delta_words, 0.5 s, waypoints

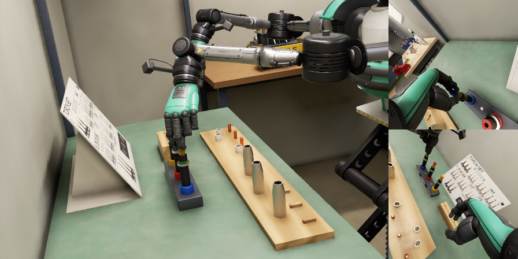R -40 337 1416, 0 100 -1, -73 0 -68, 29, tips 15 25 124, 23 69 126, 6 69 125, -10 40 66, -21 39 59. L -80 377 1021, 1 100 -1, 27 0 96, 6, tips 16 -36 124, 24 -56 125, 6 -57 125, -10 -40 62, -21 -39 56. Base. Camera 519, -4 32 95, 99 12 0

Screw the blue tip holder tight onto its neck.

R near 1 tipaway 0 open 1t500500500i500500500m500500500r500500500l500500500 L right 2 down 2 near 1 cw 56 tipright 1 close 6t499488496i498509497m500508497r500500496l500500497 B500500500
